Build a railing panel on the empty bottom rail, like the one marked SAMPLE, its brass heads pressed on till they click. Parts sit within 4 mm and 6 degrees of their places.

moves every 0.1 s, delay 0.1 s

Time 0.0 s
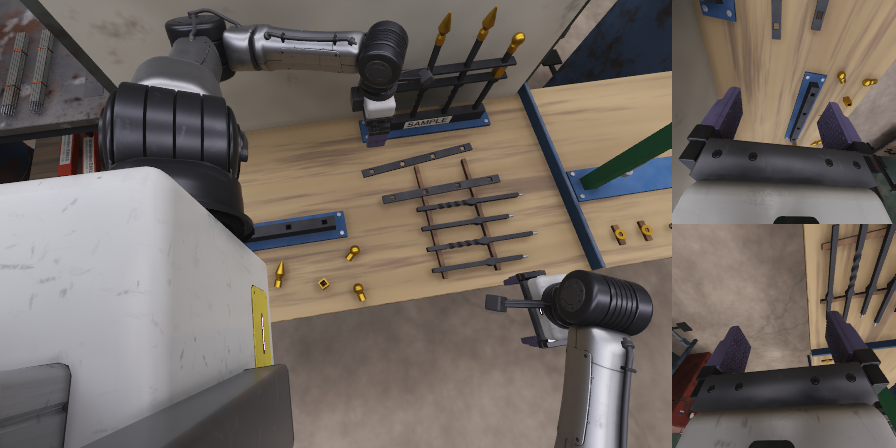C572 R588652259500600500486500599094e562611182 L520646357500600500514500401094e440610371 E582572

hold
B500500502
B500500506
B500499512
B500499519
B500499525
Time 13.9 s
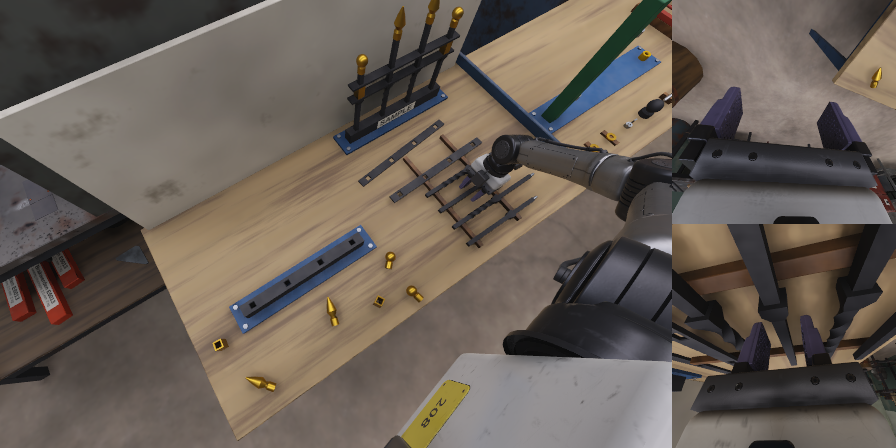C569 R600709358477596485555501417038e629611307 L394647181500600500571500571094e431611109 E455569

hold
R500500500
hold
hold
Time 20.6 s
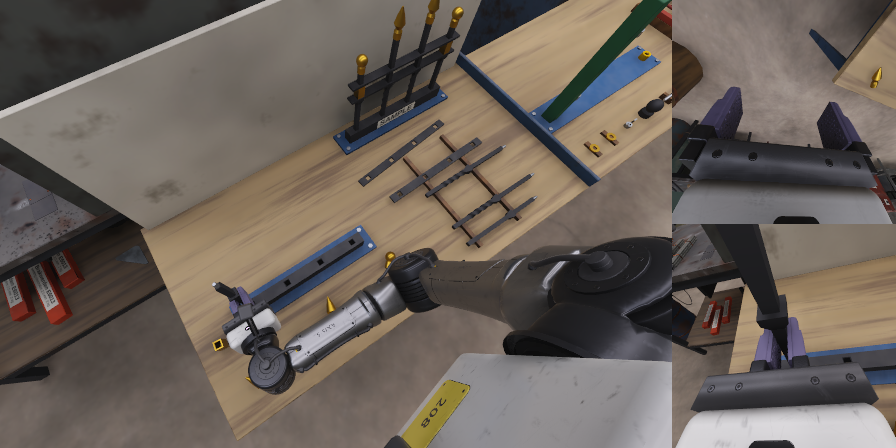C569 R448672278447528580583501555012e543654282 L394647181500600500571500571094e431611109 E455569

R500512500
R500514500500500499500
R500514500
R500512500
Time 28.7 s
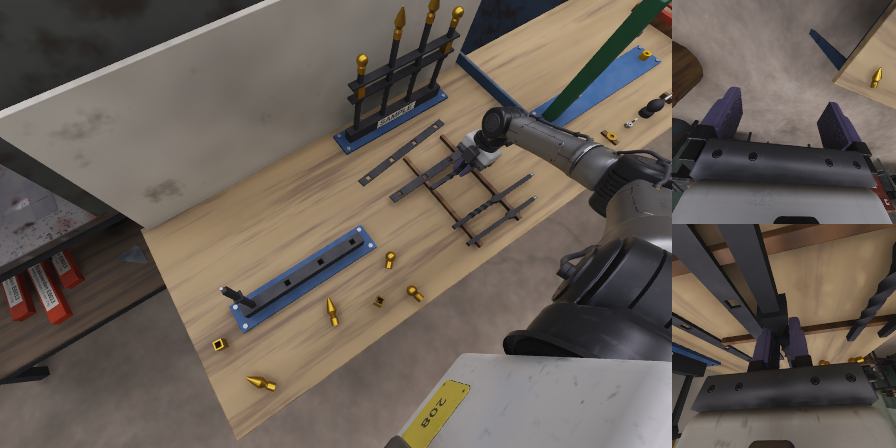C569 R592698371477596485555500417016e624614310 L394647181500600500571500571094e431611109 E455569

R497494500502499499500
R493489498504497498500
R487485496508494496500
R481484494512490495500
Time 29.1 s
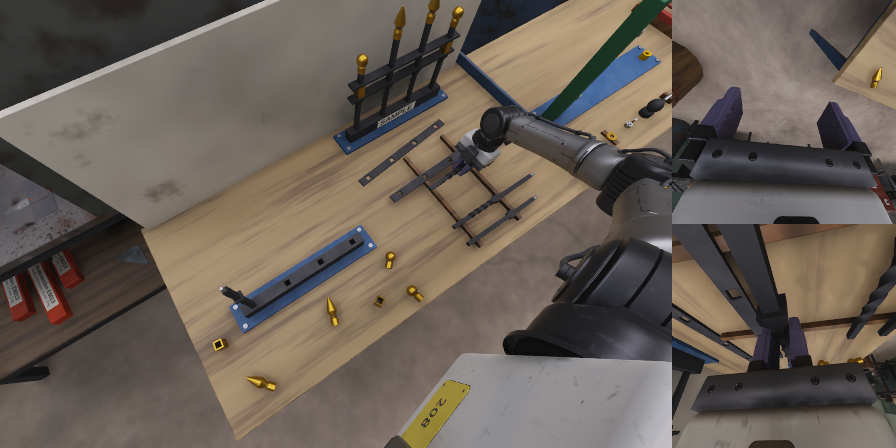C569 R589695370480598490559503419016e628611310 L394647181500600500571500571094e431611109 E455569

R474484492513488495500
R470484490513488496500
R467483489513488496500
R465483488514487496500
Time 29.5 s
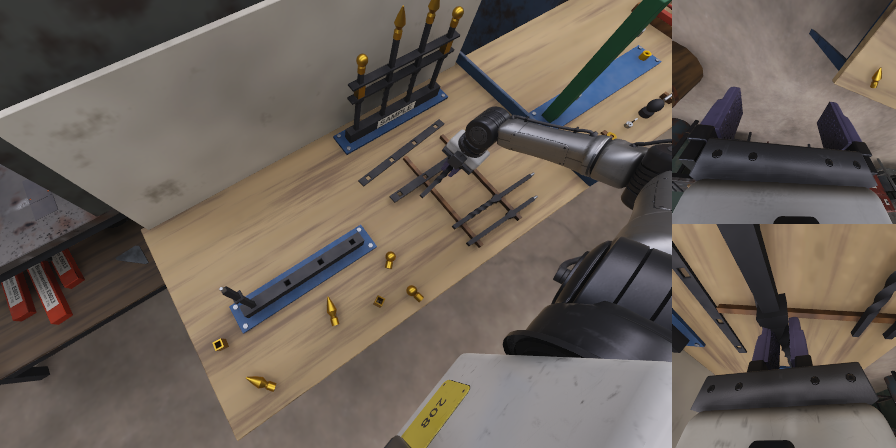C569 R577689366488599506572513432016e631604310 L394647181500600500571500571094e431611109 E455569

R462483487514487496500
R460483485513487496500
R459483483513488497500
R458483483514488497500
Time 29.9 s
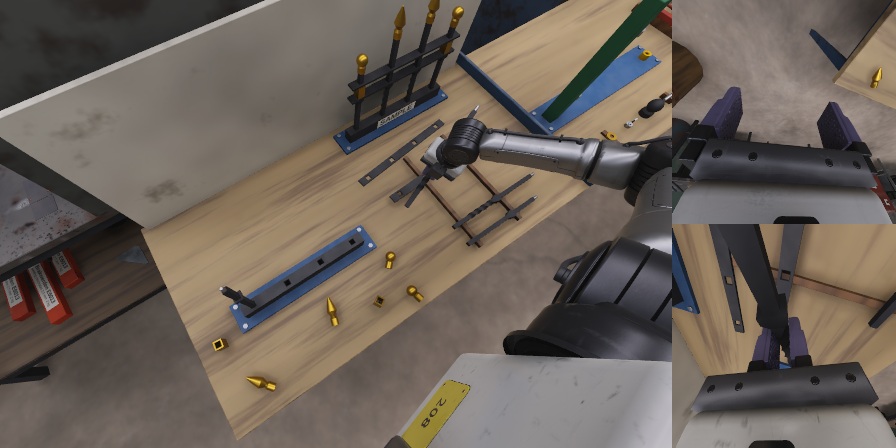C569 R561682360490597523584520450016e630605311 L394647181500600500571500571094e431611109 E455569

R457483481514487497500e488522497
R455483480514487497500
R454484478513487497500
R454484477513487497500
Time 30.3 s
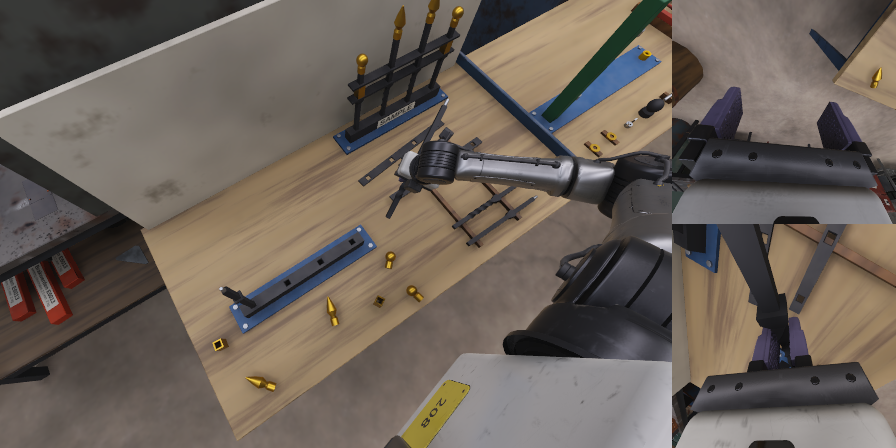C569 R542675351489591540593524472016e624615310 L394647181500600500571500571094e431611109 E455569

R454485476514488497500
R454486474514488498500e471534492
R453487472514488498500
R454488470514487498500
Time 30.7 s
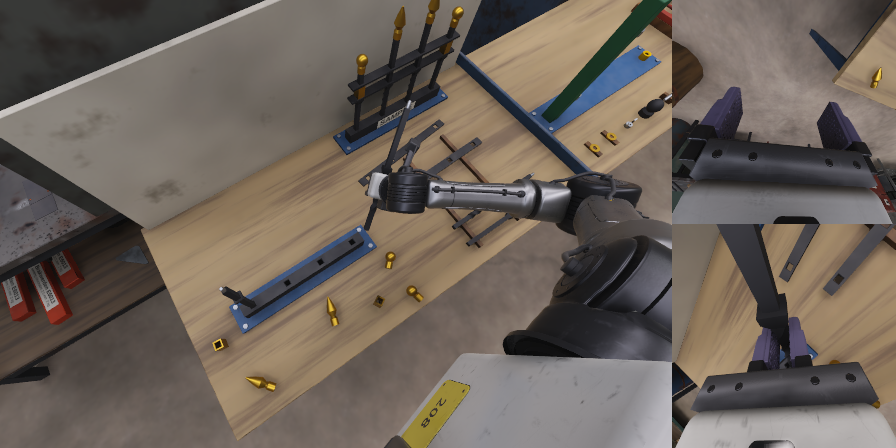C569 R523670340484582556597524494016e612629308 L394647181500600500571500571094e431611109 E455569

R455489470514488499500
R456490469514488499500
R456491467514488499500
R456492466514488499500
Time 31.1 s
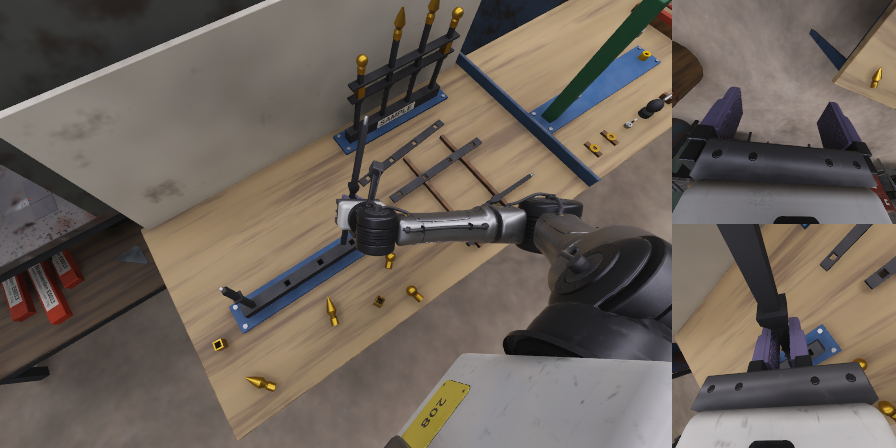C569 R504666327475569568597521515016e597640304 L394647181500600500571500571094e431611109 E455569

R457494465515488499500
R459495464515489500500
R461497464515489500500
R463499464515489500500
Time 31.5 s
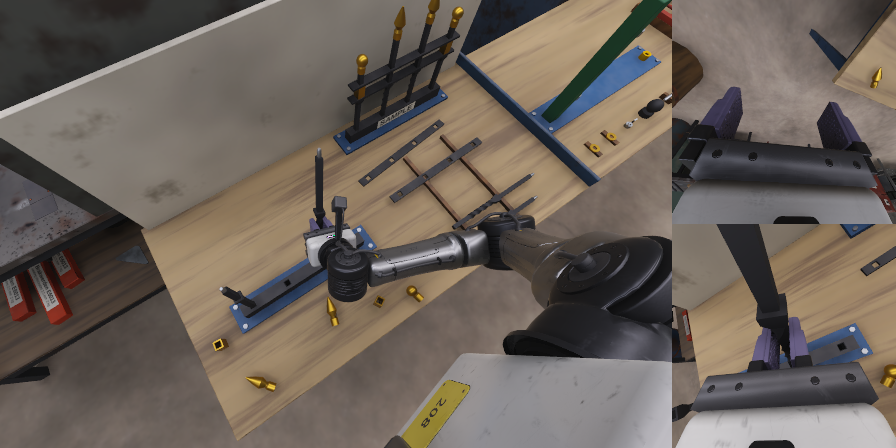C569 R487664312463554576593514535016e582648298 L394647181500600500571500571094e431611109 E455569

R466501466516489500500
R469502467516490500500
R472505470516491501500
R476508473514492501500
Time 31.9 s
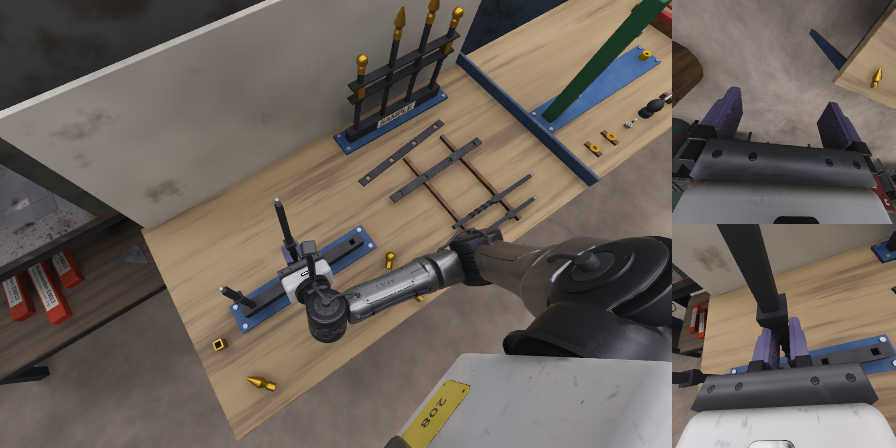C569 R473665298452535581587504550016e571653292 L394647181500600500571500571094e431611109 E455569

R483511480509494500500
R491511488504497500500
R497507496
hold
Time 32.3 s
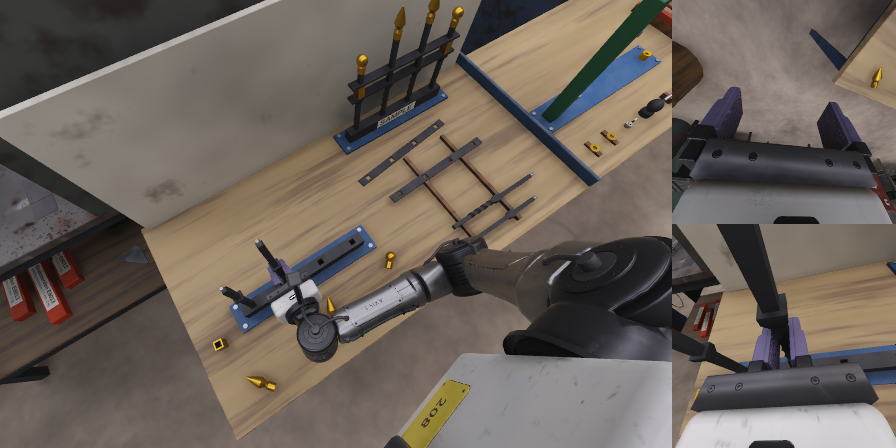C569 R468669292448528581584500555016e567654289 L394647181500600500571500571094e431611109 E455569

R500500500500500500500
hold
hold
R500502500
R500505500500499501500
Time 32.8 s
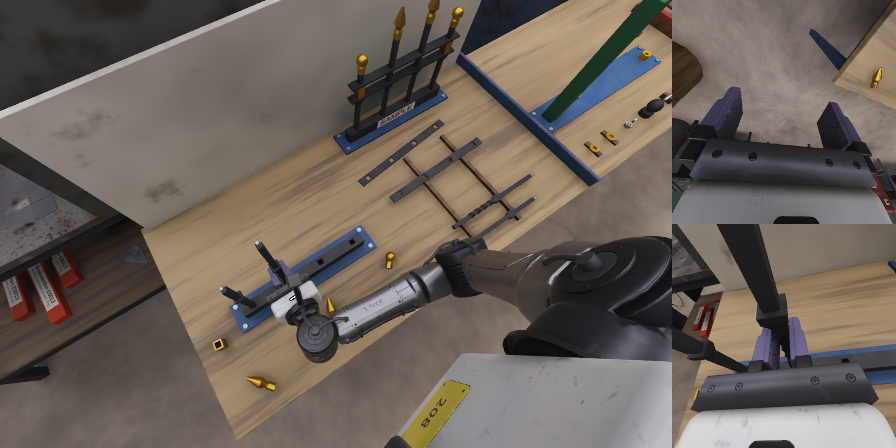C569 R468669292448528581584500555016e567654289 L394647181500600500571500571094e431611109 E455569

R500507499
R501508500
R500510500
R500512500
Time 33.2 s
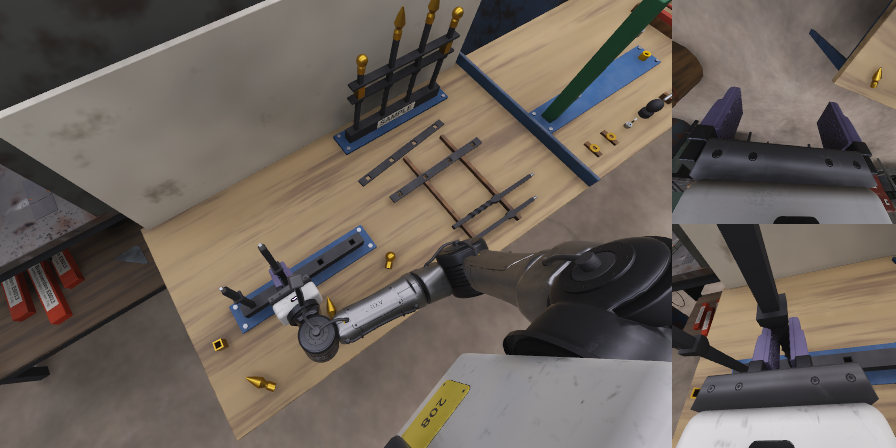C569 R469673292447527580583500555016e567654289 L394647181500600500571500571094e431611109 E455569

R500514500
R500515500
R500513500
R500509500
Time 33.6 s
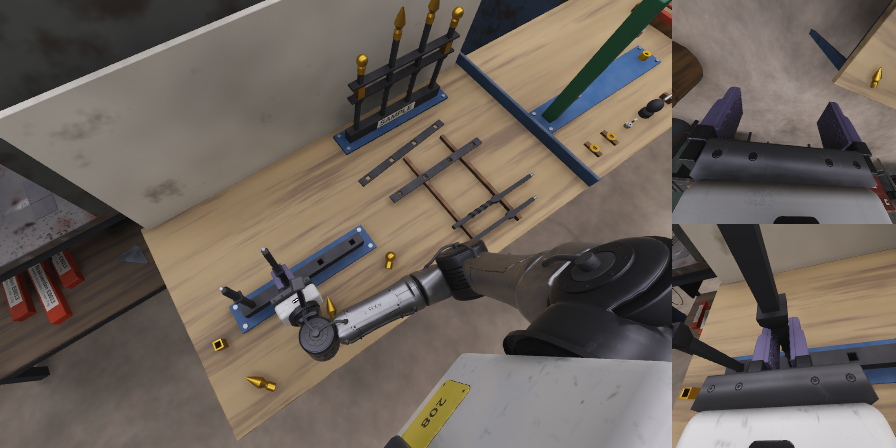C569 R468679292447527580583500555016e567655287 L394647181500600500571500571094e431611109 E455569

R500504500
hold
R500500500
hold
R500500500500500500525
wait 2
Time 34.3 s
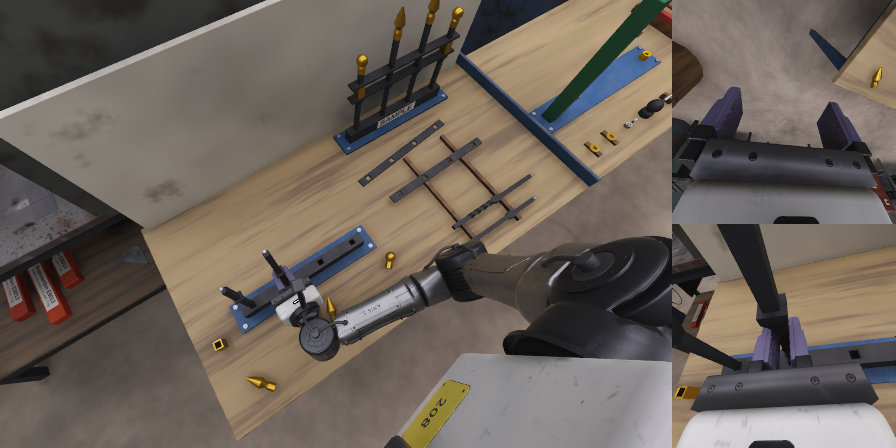C569 R468681292447527580583500555016e567655287 L394647181500600500571500571094e431611109 E455569

hold
R501500499
R505498493
R510496486
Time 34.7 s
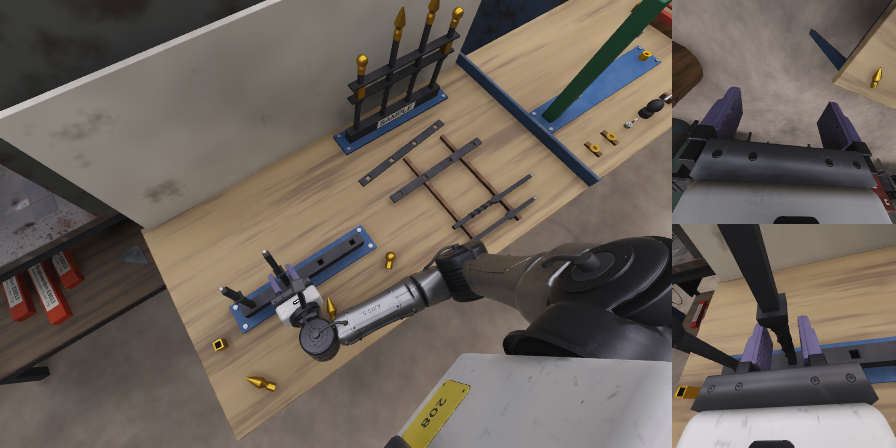C569 R469680291447527580583500555041e568655286 L394647181500600500571500571094e431611109 E455569

R517492477499501499500
R522490473497503498500
R523491482493506496500
R521496495489510494500
